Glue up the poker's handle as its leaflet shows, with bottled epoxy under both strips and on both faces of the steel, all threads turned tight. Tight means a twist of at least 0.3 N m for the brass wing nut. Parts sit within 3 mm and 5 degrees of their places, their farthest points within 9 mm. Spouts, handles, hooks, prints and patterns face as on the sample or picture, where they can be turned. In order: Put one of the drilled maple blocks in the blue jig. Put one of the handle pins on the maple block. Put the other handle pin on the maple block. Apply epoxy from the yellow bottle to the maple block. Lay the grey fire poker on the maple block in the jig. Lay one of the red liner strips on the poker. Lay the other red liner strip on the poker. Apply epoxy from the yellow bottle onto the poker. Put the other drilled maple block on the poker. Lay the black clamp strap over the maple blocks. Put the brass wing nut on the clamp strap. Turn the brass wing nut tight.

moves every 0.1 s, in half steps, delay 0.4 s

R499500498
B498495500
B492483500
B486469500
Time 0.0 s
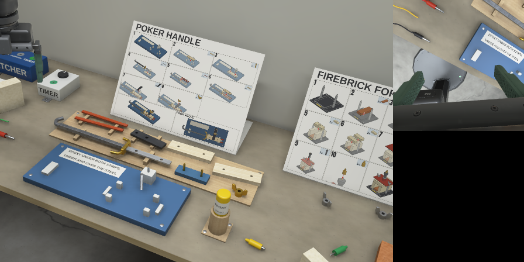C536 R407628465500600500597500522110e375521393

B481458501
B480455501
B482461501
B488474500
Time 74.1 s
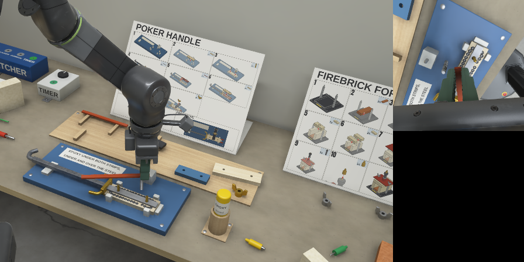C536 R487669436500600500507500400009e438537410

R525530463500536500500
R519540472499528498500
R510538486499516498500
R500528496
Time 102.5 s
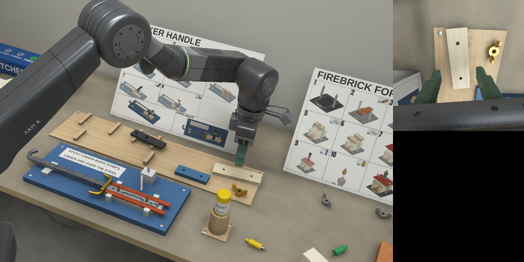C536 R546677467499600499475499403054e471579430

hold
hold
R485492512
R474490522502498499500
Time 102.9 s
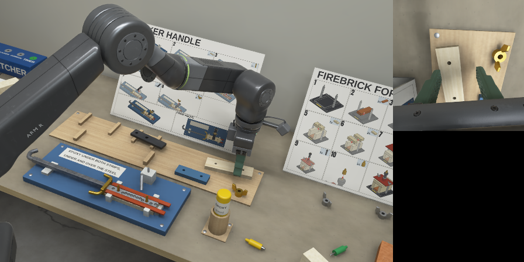C536 R546681467500600500475500403054e472580430

R471494526
R476504517500498500500
R484504510
hold
hold
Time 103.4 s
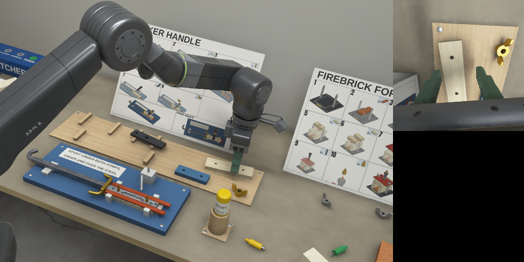C536 R543680470500600500476500403054e469578432

hold
hold
hold
hold
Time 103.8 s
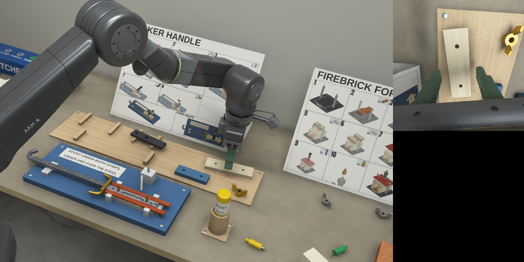C536 R540681472500600500477500403054e468578433

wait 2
R499514496
R499530496
R499536498
R497530499
R497518499
hold
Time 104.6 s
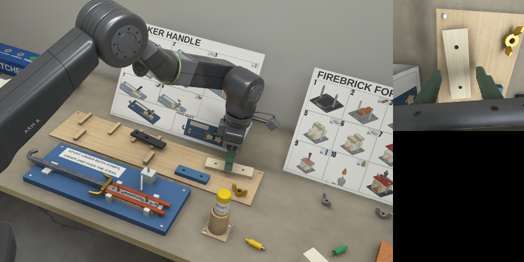C536 R541684472500600500477500403054e469580433

hold
hold
R499498498500500500460
R499498498500500500460
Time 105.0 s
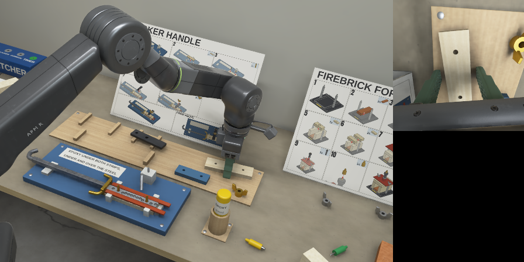C536 R540689472500600500477500403054e470582434

R499498498500500500460
hold
hold
R497498499500500500463
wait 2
R499488498
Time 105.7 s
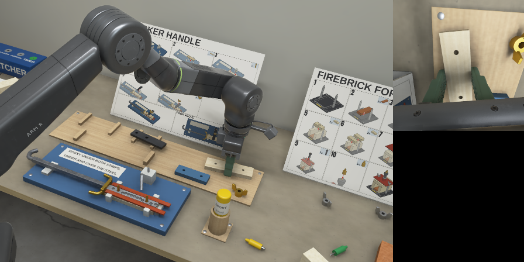C536 R541688472500600500477500403037e470582434

R499470498
R494446496
R486424490
R466418478500502500500
R441428462500504500500
R419450449500506500500
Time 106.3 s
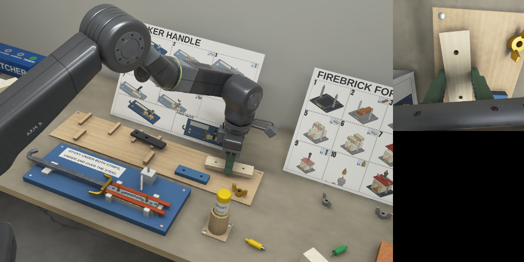C536 R541685472500600500477500403037e469579433

R408474440500508500500
R404492437498506501500
R403498438498506501500
R403498440501506502500
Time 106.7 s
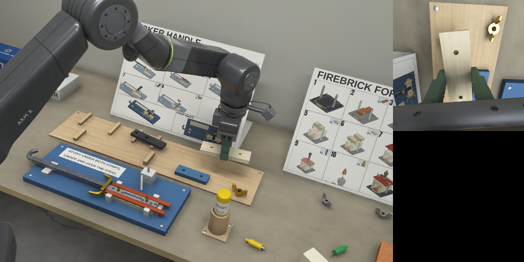C536 R532669467500600500475500403037e460561426

R403498438501508502500
R403498438498508501500
R403500440498506501500
R407508443500506500500
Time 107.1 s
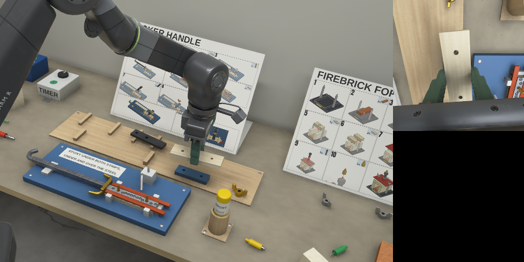C536 R511668454500600500470500405037e448547419

R416520446500506500500
R436528460
R464532477
R486526490501502502500
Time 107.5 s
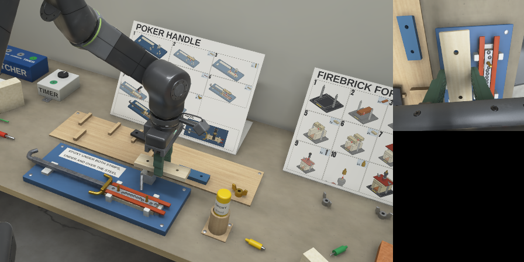C536 R489668440500600500464500407037e437537412

R497512497
hold
hold
R498508501
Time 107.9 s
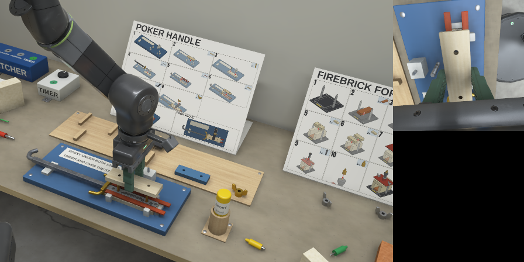C536 R480674434500600500463500407037e436537413

R500518500
R499522498
R499520498
R497518499
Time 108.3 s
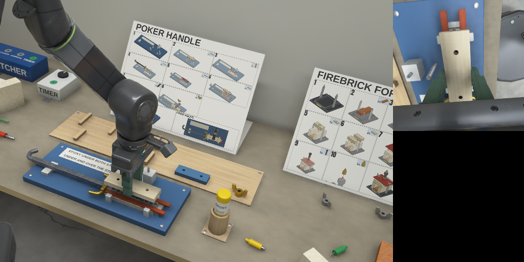C536 R480676434500600500462500407037e437537413

R497516499
R497510499
R499502498499500498500
hold
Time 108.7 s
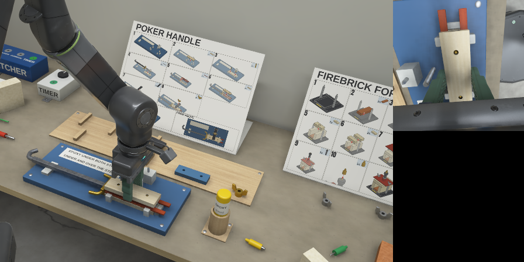C536 R480681434499600500462500407037e440540416

hold
R499502498499500498510
R499502498499500498507
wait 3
R498500501
hold
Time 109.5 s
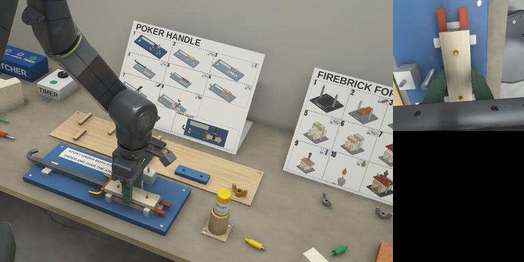C536 R480681434499600500462500407037e440541417

hold
hold
R499482498
R498464501
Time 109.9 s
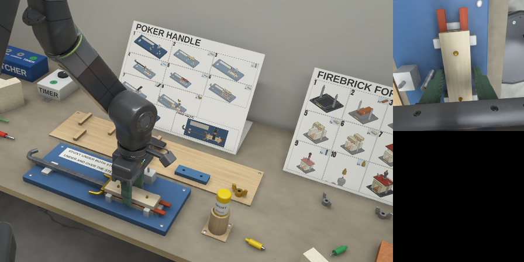C536 R480682434500600500462500407044e440541417

R499444509
R500434523500502500500
R502438552500504500500
R504452580500506500500
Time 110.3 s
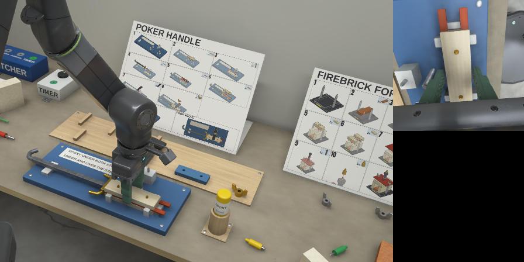C536 R480678434500600500462500407044e438539415

R504472597500506500500
R504488603500508500500
R504498605500508500500
R504500603500506500500
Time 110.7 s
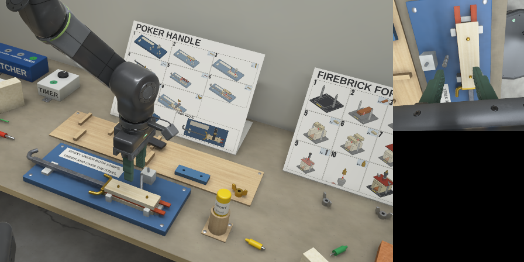C536 R480666445500600500460500408044e432535413

R504500603502506499500
R504502603502508499500
R504514599502508499500
R504528592501508502500
